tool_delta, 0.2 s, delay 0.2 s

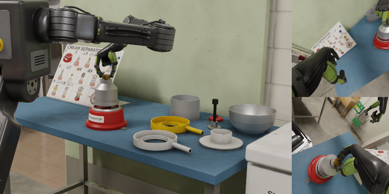R -155 312 1781, 1 100 0, -96 1 27, 27, tips 14 26 124, 24 69 125, 6 67 125, -10 40 60, -21 39 54. L -468 209 1915, 0 100 -1, -72 -1 -70, 25, tips 16 -19 106, 17 -74 107, 7 -43 74, -10 -40 66, -21 -40 59. Base. Camera 524, 0 22 98, 100 -1 0

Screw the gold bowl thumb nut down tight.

R500499500500501585485t503511498i499494499m500493498r500501497l500501497 L500500500500500500501m500500500r500500500l500500500 B500500500
